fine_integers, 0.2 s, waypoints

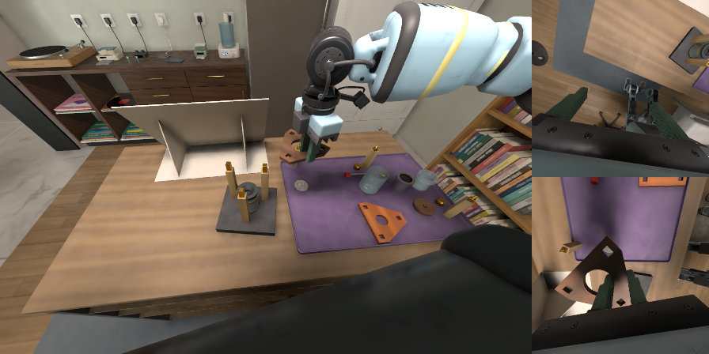R 493 -207 202, 0 0 -100, -100 -7 0, 24. L 329 300 383, 0 0 -100, 0 -100 0, 110. Base. Camera 197 -20 503, 63 -17 -76, -26 -97 0
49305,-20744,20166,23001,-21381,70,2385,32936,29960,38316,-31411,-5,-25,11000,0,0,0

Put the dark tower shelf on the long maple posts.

48749,-17595,21316,24648,-19531,40,12,32948,29969,38292,-31415,-5,-21,11000,4,-1,-1
